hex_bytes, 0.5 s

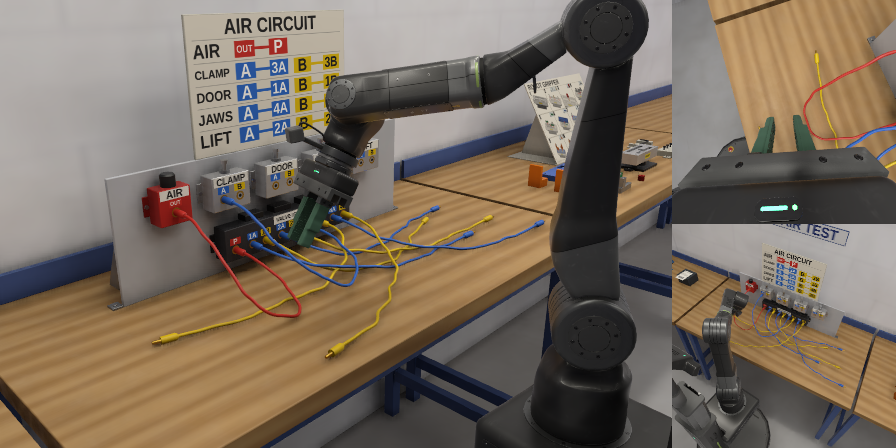R -62 366 962, -43 86 -26, -52 0 86, 26. Base. Camera 555, 0 34 94, 100 1 0

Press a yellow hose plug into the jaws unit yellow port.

443589C1D9C77EB4EAC42800800800
